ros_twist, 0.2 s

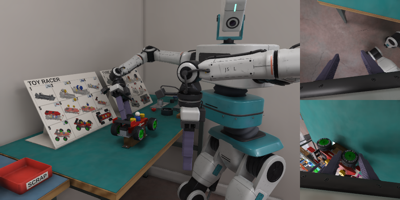R 465 -191 69, -1 67 -74, -67 -55 -50, 56. L 422 250 72, 0 0 -100, -50 -87 0, 73. Base. Camera 765 764 392, -39 -89 -22, -92 40 1

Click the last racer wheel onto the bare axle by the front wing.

right_twist: {linear: {x: -0.014, y: 0.017, z: 0.000}, angular: {x: 0.00, y: 0.00, z: 0.00}}
right_gripper: {position: 0.046}
left_twist: {linear: {x: 0.000, y: 0.000, z: 0.000}, angular: {x: 0.00, y: 0.00, z: 0.00}}
left_gripper: {position: 0.073}
cmd_vel: {linear: {x: 0.000, y: 0.000}, angular: {z: 0.00}}
